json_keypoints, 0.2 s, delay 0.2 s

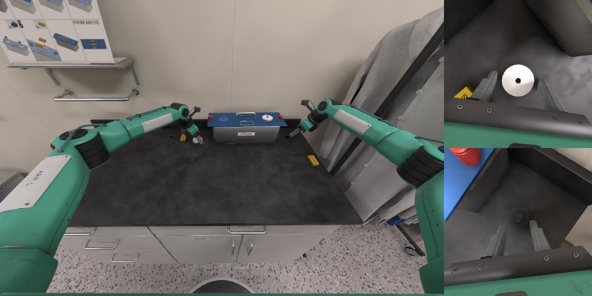R 812 -400 55, 35 33 -88, 70 -71 1, 41. L 808 143 15, 22 -26 -94, -77 -64 0, 72. Base. Head 0 41. Camera 141 -1 536, 75 0 -66, 0 -100 0
{"right": {"points": [770.7, -439.0, 160.5, 790.9, -378.1, 54.6, 833.8, -421.5, 55.4]}, "left": {"points": [781.4, 174.3, 127.6, 772.4, 113.7, 14.7, 843.2, 172.5, 15.0]}, "base": [0.0, 0.0, 0.000], "head": [0.002, 0.720]}

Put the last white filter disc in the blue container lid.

{"right": {"points": [770.7, -439.0, 160.6, 790.9, -378.1, 54.7, 833.9, -421.6, 55.5]}, "left": {"points": [781.0, 173.8, 127.3, 775.0, 115.2, 14.3, 841.3, 170.1, 15.1]}}
